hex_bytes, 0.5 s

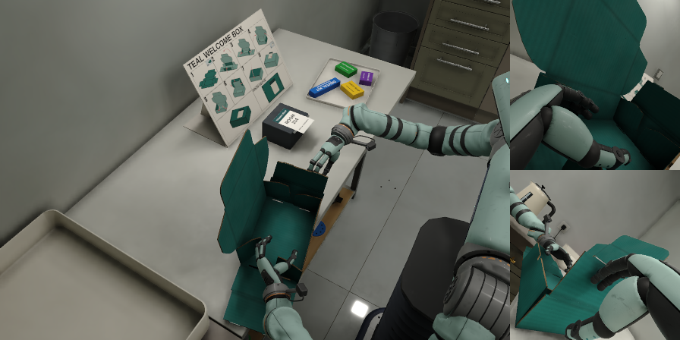R 174 904 821, -40 79 -47, -55 -62 -56, 58, tips 13 4 105, 18 74 105, 4 74 105. L 61 948 609, 48 18 86, 84 17 -51, 60, tips 21 -4 105, 18 -76 105, 4 -77 105. Base. Camera 1860, 0 73 68, 100 0 0

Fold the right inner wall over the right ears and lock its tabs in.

831915A298216A75CE47B8008008008008008008008008008008008008008008003E1800800800800800800800800800800800800
